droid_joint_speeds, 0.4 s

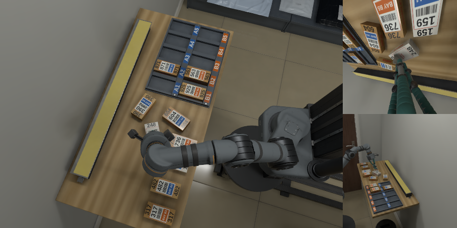R joints -63 49 41 52 -62 103 146, 615 109 27, 16 -47 -86, -27 82 -50, 5. Torso joints 606. Camera 516 374 1028, 3 -34 -94, -99 -10 0

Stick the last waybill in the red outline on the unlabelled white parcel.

[0.06, -0.03, 0.02, -0.04, 0.07, 0.04, -0.02, 1.00, 0.000]
